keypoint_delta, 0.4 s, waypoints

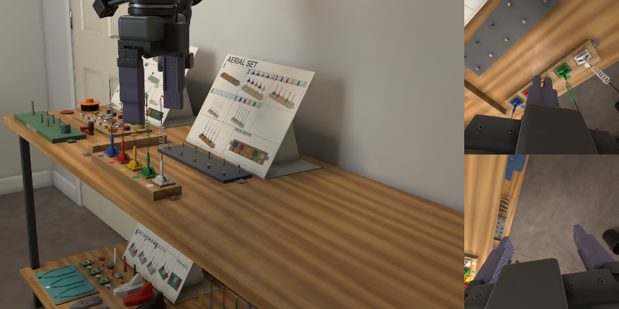R -102 168 784, 0 100 0, -40 0 -92, 94. L -137 285 1427, 0 100 0, -25 0 -97, 4. Base. Camera 1268, 1 29 96, 100 -2 0

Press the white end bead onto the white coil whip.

R500500500 L496455410499500504497500496 B500500500
